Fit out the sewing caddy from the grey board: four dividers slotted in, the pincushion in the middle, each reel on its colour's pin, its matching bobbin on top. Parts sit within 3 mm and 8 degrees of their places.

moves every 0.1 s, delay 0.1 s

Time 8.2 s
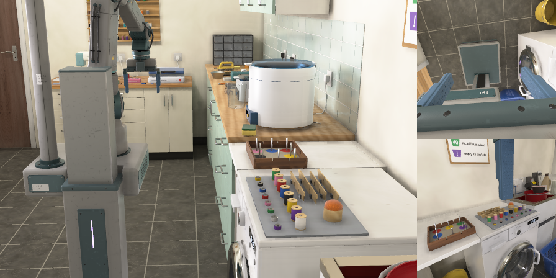C515 R441579722501600500600499497110e424482645

B512500436
B513500430
B514500425
B514500420
B515500415
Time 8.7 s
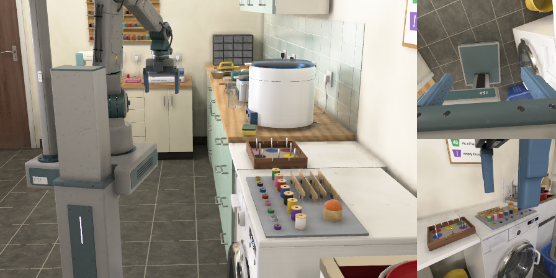C515 R459580721501600500597499476110e426482648

B516500412
B517499409
R501500500 B518499406
B518499405
B517499406
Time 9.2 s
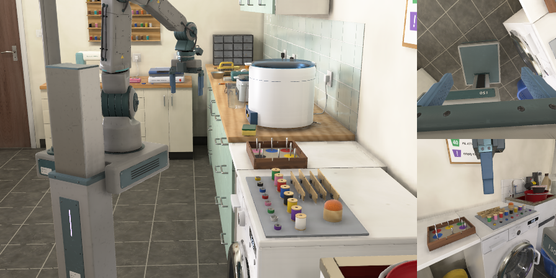C515 R485580711501600500586499449110e432482652

B517499406
B517499407
B517499410
R500500500 B516499412
B516499417
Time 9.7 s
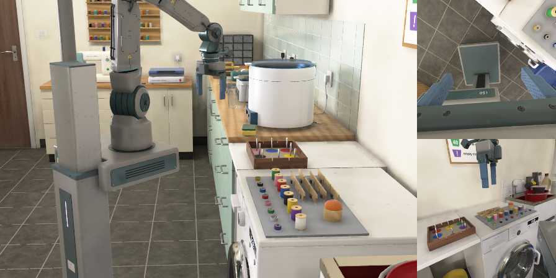C515 R509580692501600500564499423110e439482654

B515499421
B514499427
B513499432
B512500439
B510500446
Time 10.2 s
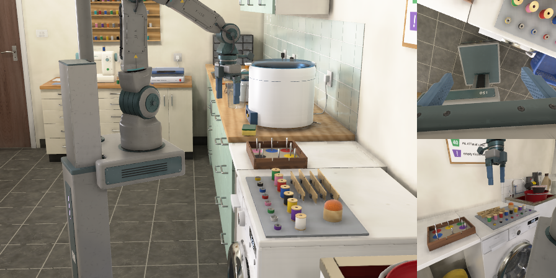C515 R521580675501600500544499410110e444482654

R500500501 B509500454
B507500461
B506500470
B504500478
B503500488
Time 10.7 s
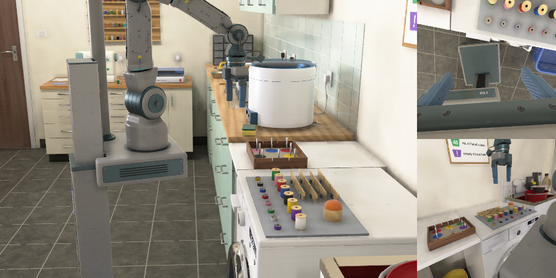C515 R526580663501600499530499404110e447482654

R499500501
hold
hold
hold
R502501500500501500460 B500500500
